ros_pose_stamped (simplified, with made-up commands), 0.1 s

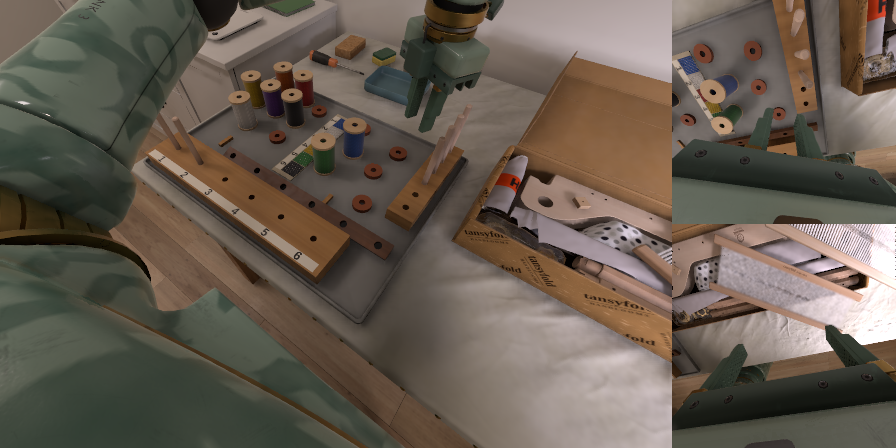R 537 -431 323, 0 0 -100, 0 -100 0, 110. L 582 158 193, -1 3 -100, -47 -88 -2, 30. Base. Head 36 57. Camera 195 41 462, 44 32 -84, 59 -80 0
right_pose: {position: {x: 0.5374, y: -0.4305, z: 0.3229}, orientation: {x: 1.000, y: 0.000, z: 0.000, w: 0.001}}
right_gripper: {position: 0.1100}
left_pose: {position: {x: 0.5819, y: 0.1584, z: 0.1934}, orientation: {x: -0.970, y: 0.241, z: 0.009, w: 0.012}}
left_gripper: {position: 0.0301}
base: {forward: 0.0000, left: 0.0000, turn_left: 0.000}
head: {pan: 0.635, tilt: 0.998}

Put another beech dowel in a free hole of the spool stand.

right_pose: {position: {x: 0.5372, y: -0.4302, z: 0.3232}, orientation: {x: 1.000, y: 0.000, z: 0.000, w: 0.000}}
left_pose: {position: {x: 0.6012, y: 0.1263, z: 0.1877}, orientation: {x: -0.968, y: 0.249, z: 0.006, w: 0.009}}
